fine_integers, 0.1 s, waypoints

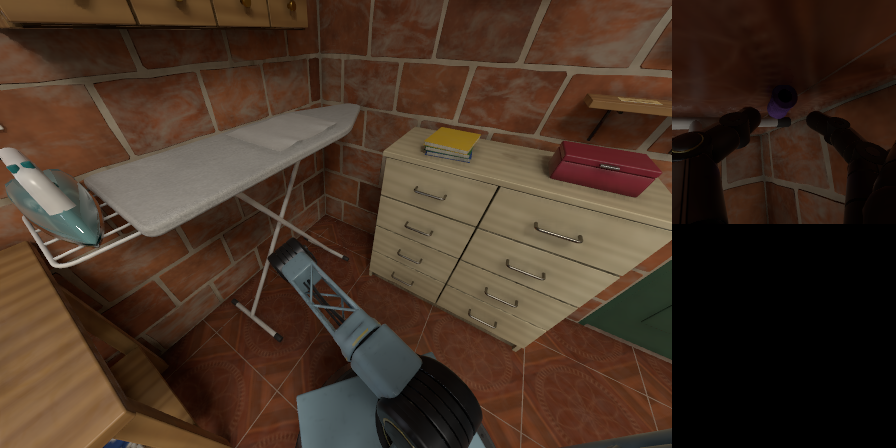R 1005 148 60, 72 -16 -67, 36 92 16, 49, tips 0 -37 176, 30 125 157, 0 35 178, -30 125 156. Base. Head -15 41. Camera 22 181 1175, 73 -20 -65, -27 -96 0
100504,14799,6022,5037,22531,-4,4935,0,-3746,17579,3034,12463,15697,0,3519,17811,-3034,12483,15650,0,0,0,-2684,7084

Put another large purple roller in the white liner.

100774,14919,6080,5049,22458,-81,4851,0,-3769,17579,3034,12519,15708,0,3442,17806,-3034,12485,15646,1,0,1,-2618,7096
